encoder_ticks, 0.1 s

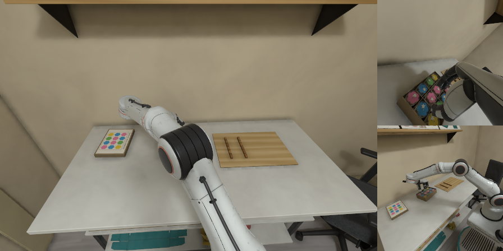R joints -32 44 63 -77 97 76, 739 217 113, 8 -15 -98, 47 -87 17, 60, tips 19 27 177, 30 107 178, 6 109 178, -14 60 84, -30 57 76. Torso joints 418. Base. Camera 29 153 699, 80 -4 -60, -5 -100 0
1683,2552,2768,1171,3147,2914,60,19,27,177,30,107,178,6,109,178,-14,60,84,-30,57,76,418,0,0,2048

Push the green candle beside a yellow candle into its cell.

1686,2550,2788,1169,3107,2935,60,20,27,176,30,107,178,6,109,178,-14,60,84,-30,57,76,418,0,0,2048
